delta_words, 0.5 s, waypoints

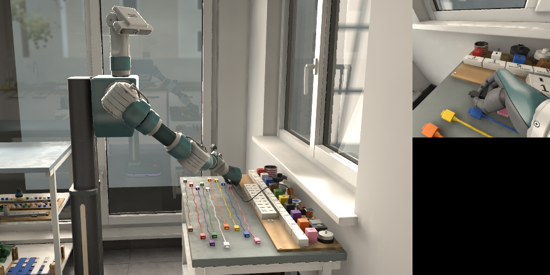R 124 621 1967, -6 79 61, 99 -5 16, 4, tips 18 32 124, 16 59 125, 7 44 68, -9 40 61, -21 40 55. Base. Camera 1434, 0 20 98, 100 -1 0

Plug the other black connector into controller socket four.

R right 1 up 61 near 13 tipnear 6 close 4t499508498i501493498m500500495r499502496l500501497 B500500500
